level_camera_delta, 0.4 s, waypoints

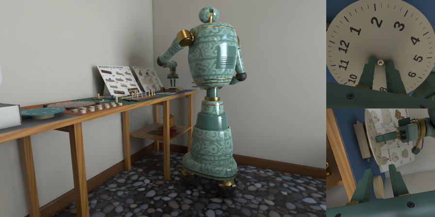R 304 108 2090, -95 6 29, -5 -100 3, 30. L 101 117 2118, 1 100 0, 95 -1 -30, 20. Base. Camera 983, 0 17 99, 100 2 0

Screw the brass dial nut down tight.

R500500500 L500499500499400501500 B500500500
